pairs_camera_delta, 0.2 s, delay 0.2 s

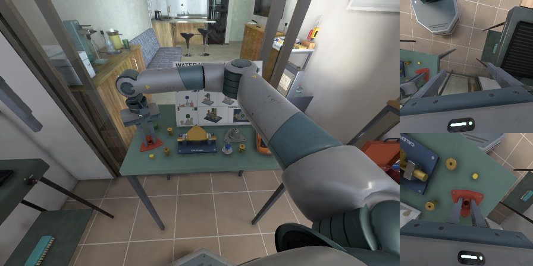R -219 34 624, 0 74 67, -90 30 -33, 25. L -475 -1 338, 0 74 68, -93 25 -28, 128. Camera 465, 0 -74 -68

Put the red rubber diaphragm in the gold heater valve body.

R: position x=+7 y=-20 z=-18 rotation rx=+0.1 ry=+1.6 rz=+1.3 grip=-4 | L: position x=+0 y=+0 z=+0 rotation rx=+0.0 ry=+0.0 rz=+0.1
